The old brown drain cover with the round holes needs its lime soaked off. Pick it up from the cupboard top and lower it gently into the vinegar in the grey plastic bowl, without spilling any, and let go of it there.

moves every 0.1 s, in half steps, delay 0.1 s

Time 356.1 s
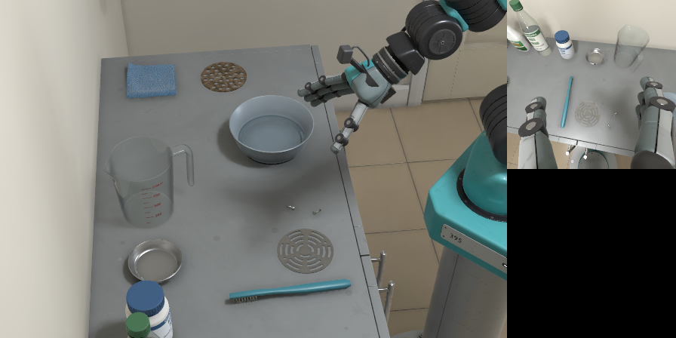C546 R528740505426564478470498595106t500436622i519562623m500562623r481562623

hold
R496504510t500503500i500496500m500496500r500496500
R487512527501500499500t500507500i500493500m500493500r500493500
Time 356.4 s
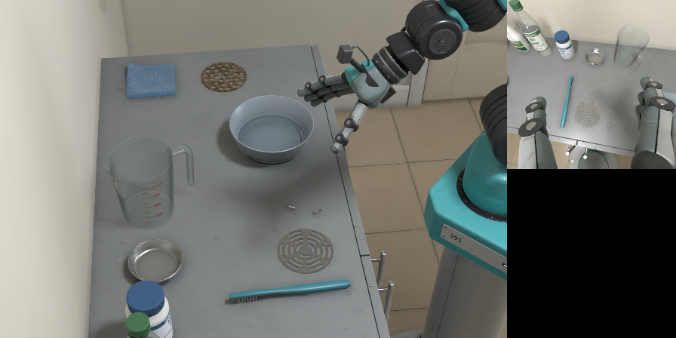C546 R527740505426564478470498595106t500436622i519562623m500562623r481562623

R476522550503500497500t500510500i500490500m500490500r500490500
R466532571504498496500t500511499i500490499m500490499r500490499
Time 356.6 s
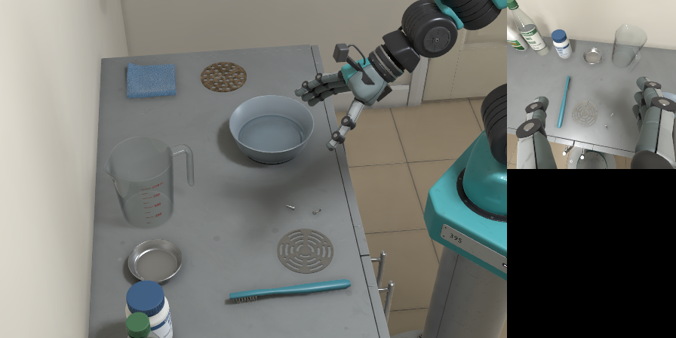C546 R526741509427564479470498595101t500441622i519557624m500557624r481557624

R458538590506498494500t500510499i500489499m500489499r500489499
R454540596506500494500t500508500i500489500m500489500r500489500
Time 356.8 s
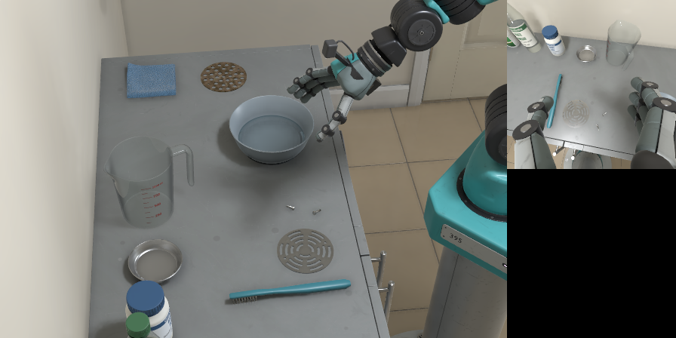C546 R522745517428566479469497595088t500447622i519550623m500550623r481550623

R452542598506500494500t500506500i500489500m500489500r500489500
R452544601507498496500t500505500i500489500m500489500r500489500
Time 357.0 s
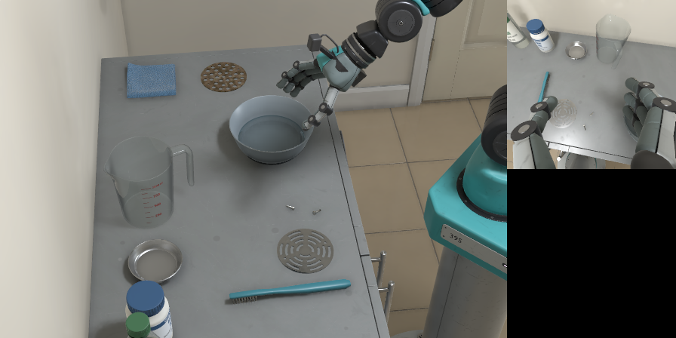C546 R517749527429568480469495595078t500451622i519544623m500544623r481544623

R452544601507498496500t500506500i500488500m500488500r500488500
R454542599506500494500t500508499i500488500m500488500r500488500
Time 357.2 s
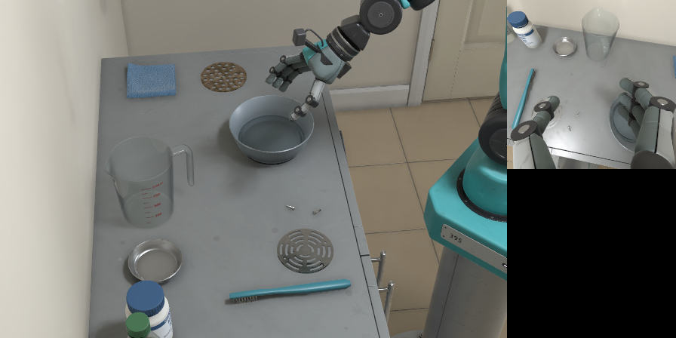C546 R512754538430569481468493595069t500454622i519538623m500538623r481538623

R452542598506500494500t500509499i500489500m500489500r500489500
R452542598507500496500t500510500i500495500m500495500r500495500
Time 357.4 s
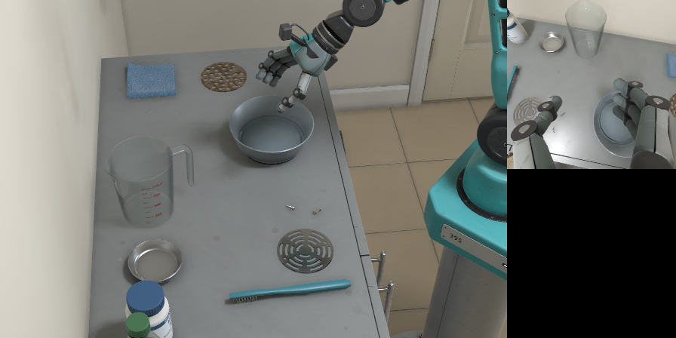C546 R507758548432571483468492594059t500457622i519531623m500531623r481531623

R452542598507500496500t500510500i500495500m500495500r500495500
R454540599506500494500t500510500
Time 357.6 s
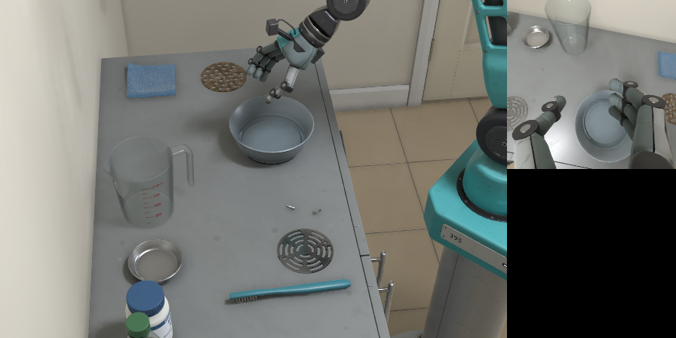C546 R502763558433573484467490594050t500462622i519527623m500527623r481527623

R454542599506498494500i500499500m500499500r500499500
R452542598507498496500t500507499i500495499m500495499r500495499
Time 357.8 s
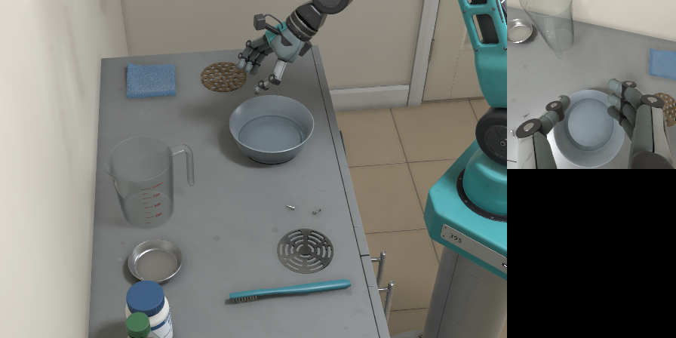C546 R497767569435574485467490594043t500468622i519525623m500525623r481525623

R451542599507500496500t500501500i500499500m500499500r500499500
R451542599506500494500t500503500
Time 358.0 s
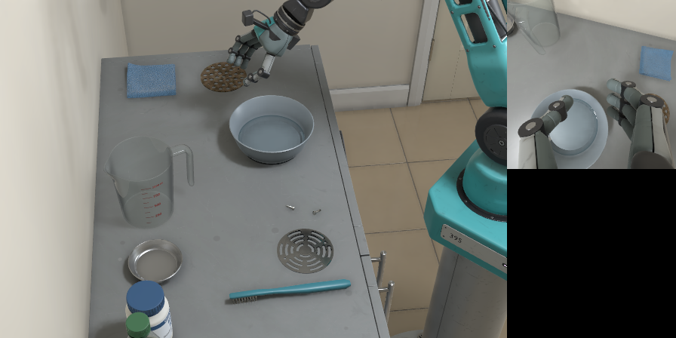C546 R492771579436576486466488593038t500471621i519524623m500524623r481524623

R452542598506500494500t500507499i500498500m500498500r500498500
R452542598507500496500t500515497i500493499m500493499r500493499
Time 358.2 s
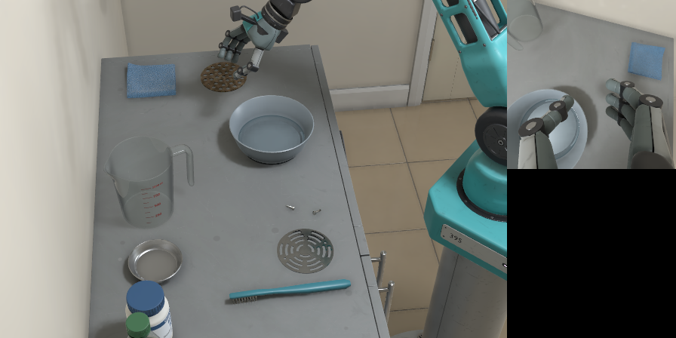C546 R487776589438577488465487593037t500471622i519524623m500524623r481524623

R454542599507500496500t500502500i500501500m500501500r500501500
R452542598507498496500t500498501
